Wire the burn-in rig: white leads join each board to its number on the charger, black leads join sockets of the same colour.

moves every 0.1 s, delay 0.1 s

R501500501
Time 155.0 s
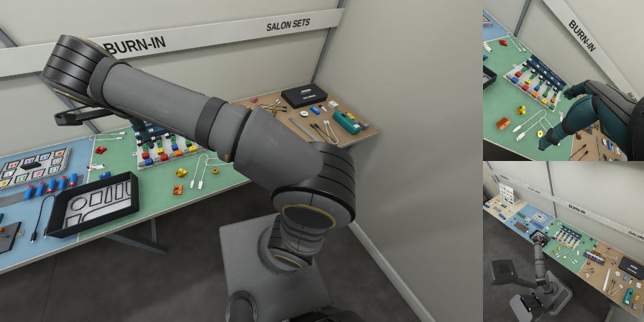C553 R444572331500600500477500597080t513490603i518589604m503590605e523545279 E487554

E509496
E530487
E550478
E555475
E540482
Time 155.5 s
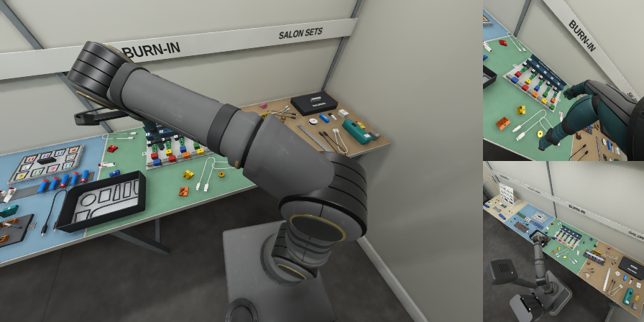C551 R453573335500600500486500599080t513490603i518589604m503590605e527546276 E492552

hold
hold
hold
hold
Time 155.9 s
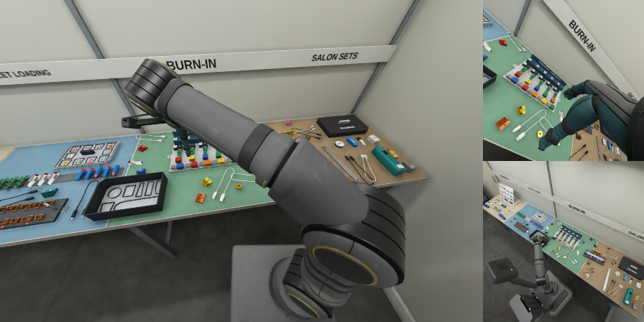C547 R467573340500600500500500600080t513490603i518589604m503590605e532547271 E500548

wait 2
R501498501
R501493501e500494500
R501485501e500485500
R501477500e500477500
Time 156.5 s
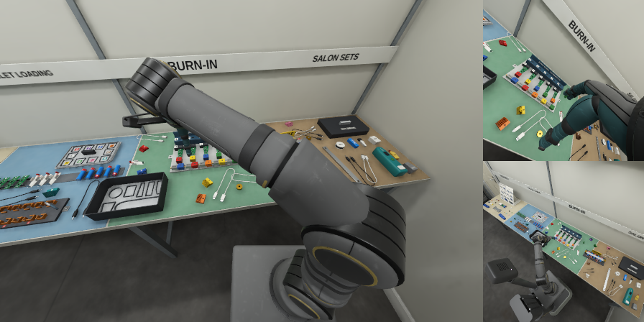C547 R467573340500600500500500600080t513490603i518589604m503590605e532547271 E500548

R501472500e500474500
R501473501e500474500
R501479501e500477500
R501488501e501486499
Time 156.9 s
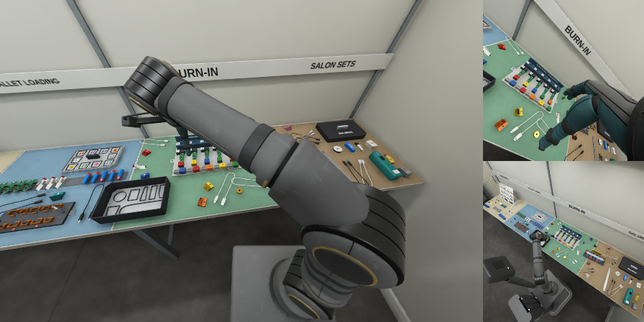C547 R467573340500600500500500600080t513490603i518589604m503590605e532548271 E500548

hold
hold
hold
hold
hold
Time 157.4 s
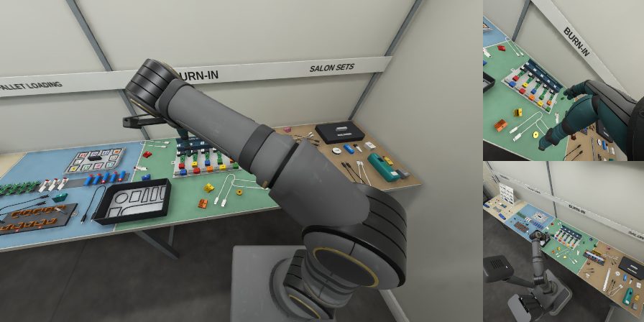C547 R467573340500600500500500600080t513490603i518589604m503590605e532547271 E500548

Ri499500500m500494500
Ri497500500m500472495
Ri496500500m501453477
Ri496500500m502457464
Rm503477467
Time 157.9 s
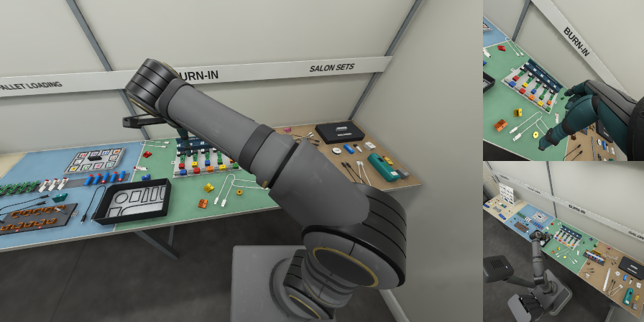C547 R467573340500600500500500600067t513490603i515589604m503550592e532547271 E500548

hold
Rm500498493
Rm500499495
R502501501500499500500t500502501i500493502
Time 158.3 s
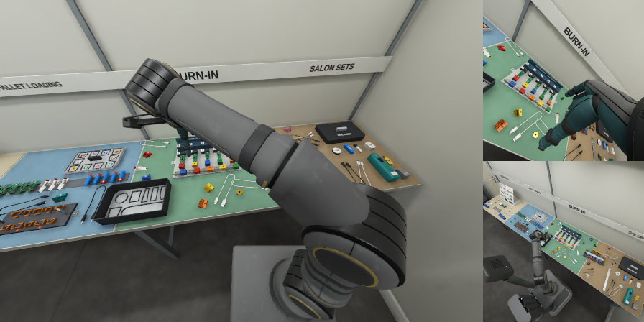C547 R467573340500600500500500600060t513489603i513589604m505537566e532547271 E500548

R509505499498494501500t500508501i500488496
R515509499496487501500t500510498i500485490
R518512501494482501500t500512494i500488486
R515514506494479501500t500508494i500491491
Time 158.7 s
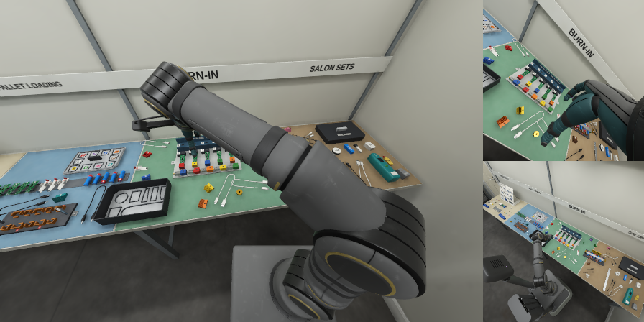C547 R470576340500600497490503600045t512497603i513573598m505536563e535546269 E500548

R511515511493479501500i501490496
R509515515493479501500t501500490i501490499
R509516518493479501500t500502488i501495500
R510516521494479501500t500509491i500496500
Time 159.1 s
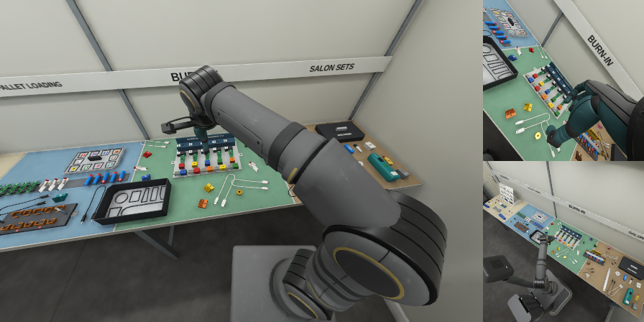C547 R474581343501599489465511593030t513506598i514561592m505536562e538546268 E500548

R513515522494478501500t500510495
R515515523494478501500t501510497i500498500
R518515523494478501500t501505499
R521515523494479501500
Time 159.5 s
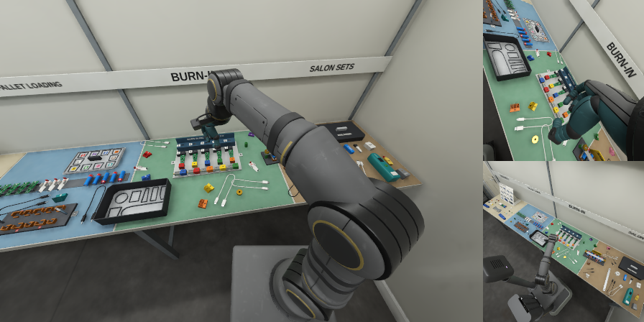C547 R478587350503598482442517580018t513517591i514558592m505536562e535547273 E500548

R524516520494479501500t500501500
R527516515494479501500t500502500
R531515505494478501500t500505498i501493497m500500499
R534515496494478501500t500501500i500499500m500501500
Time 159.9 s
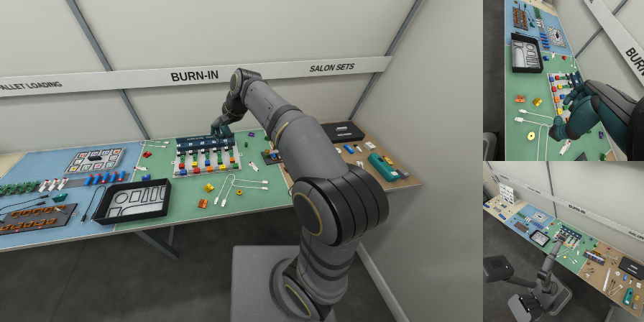C547 R487592357508597476423521560015t514519591i514558592m505536562e532549280 E500548

R535515488494478501500t500501500i500501500
R535516485493479501500
R534515483493479501500
R533515482493479501500
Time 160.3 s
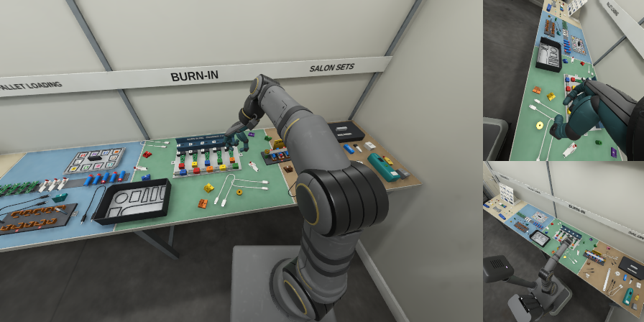C547 R499598352514595471410524536013t514521590i514557591m505537562e533549283 E500548

R531516481494479501500
R530516480494478501500
R529515480493478501500
R528515480493479500500
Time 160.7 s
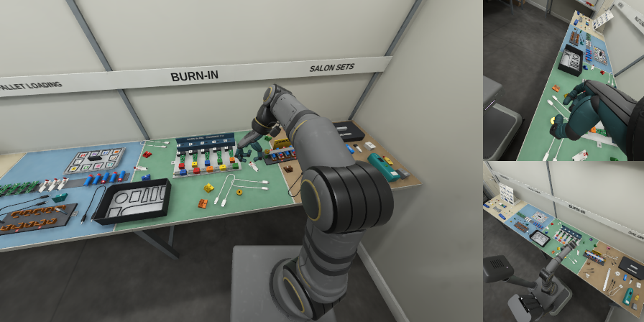C547 R510604345520593469403524509013t514521590i514557591m505537562e535549283 E500548

R527515479493479500500
R526516478494479500500
R526515477493478501500
R525515477493478501500
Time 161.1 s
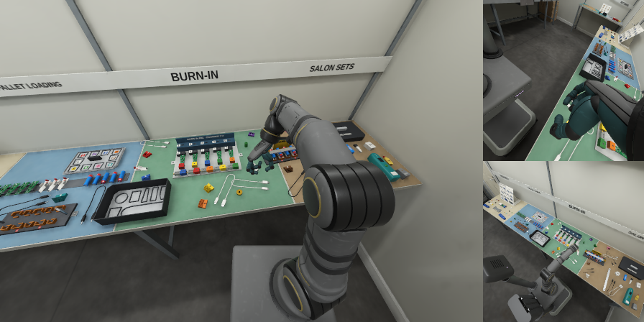C547 R520609337528590468404523482013t514521590i514557591m505537562e536549284 E500548

R525515477493479501500
R525516478494479500500
R525515481494479500500
R524515485494479501500
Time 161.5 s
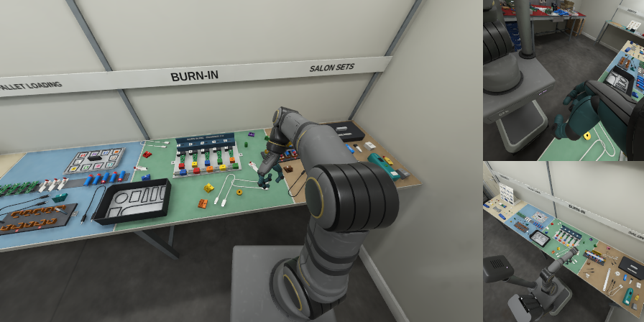C547 R529615329535588469412520456013t514521590i514557591m505537562e536549283 E500548

R524515489493479501500
R523516491493479501500
R523516494493478500500
R523515495494478500500
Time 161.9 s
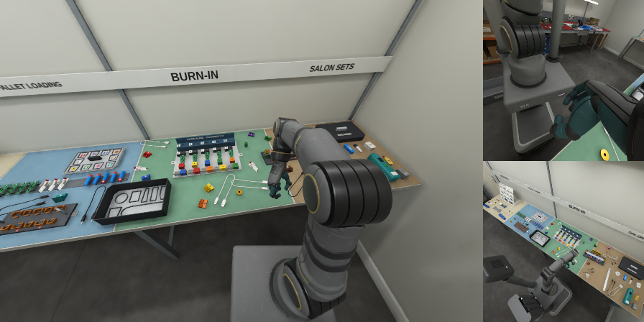C547 R537620325542586472427514433013t514521590i514557591m505537562e536549285 E500548

R523515495494479501500
R523515495494479501500
R524516494494479501500
R524515495494479500500
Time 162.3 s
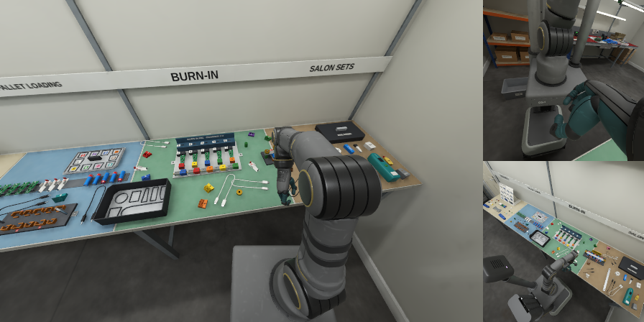C547 R546626323548585478447507415013t514521590i514557591m505537562e535550288 E500548

R523515495494479501500
R520513495495481501500
R514509497496487500500
hold
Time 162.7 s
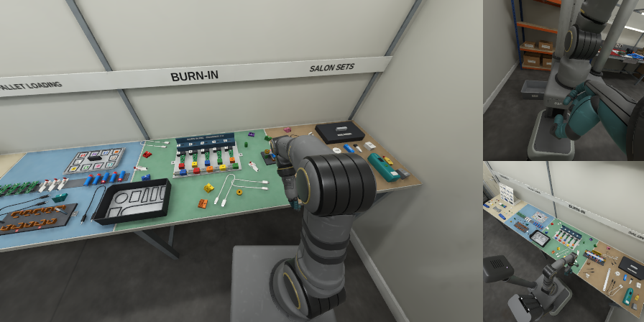C547 R553631322551584484469501405013t514521590i514557591m505537562e535551289 E500548

hold
hold
B501500500
B507503504
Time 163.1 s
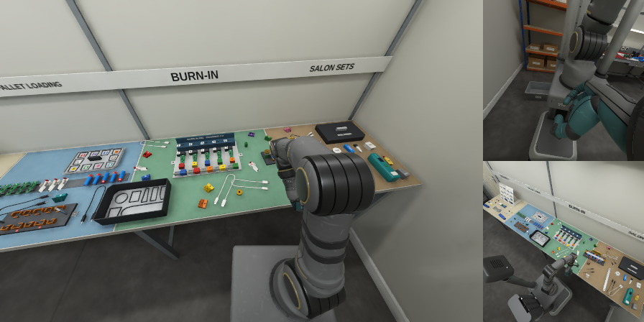C547 R554632321552584485472500404013t514521590i514557591m505537562e535551290 E500548

B519509510
B532515517
B544520523
B552524527
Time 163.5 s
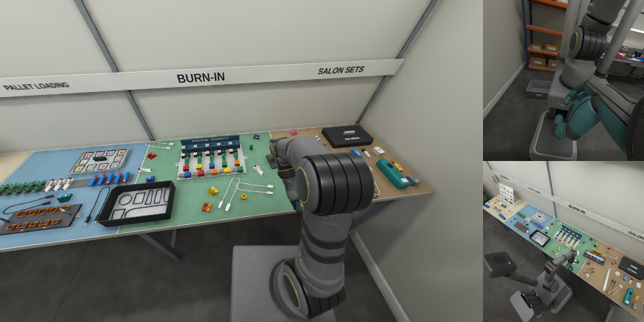C547 R554632322552584485472500404013t514521590i514557591m505537562e536551288 E500548

B555526530
B555526530
B551524527
B544520523
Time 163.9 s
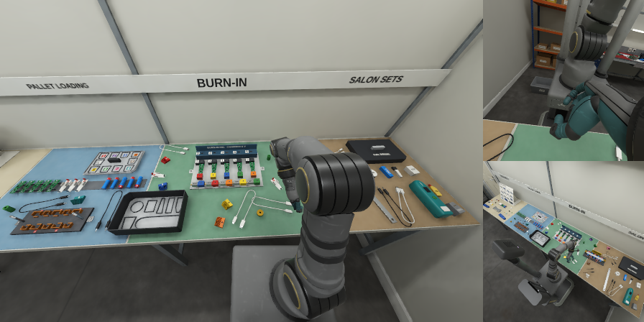C547 R554632321553584485472500404013t514521590i514557591m505537562e537551287 E500548

B533515518
B520509511
hold
hold
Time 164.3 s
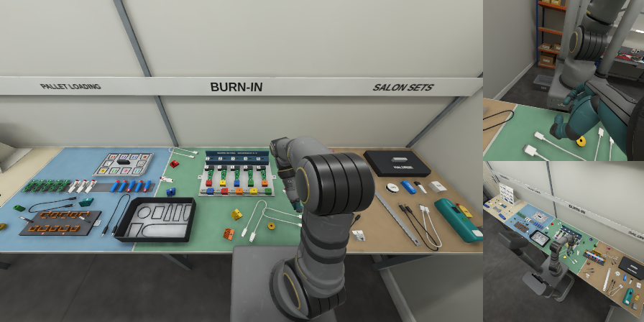C548 R555632321553584484472500404013t514521590i514557591m505537562e536551289 E500548

hold
hold
R500500501
hold
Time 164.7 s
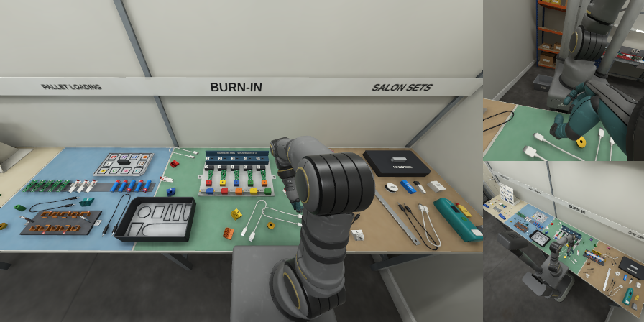C547 R554632321553584485472500404013t514521590i514557591m505537562e535551290 E500548

hold
R501508500
R501517500
R500529500
R500536500
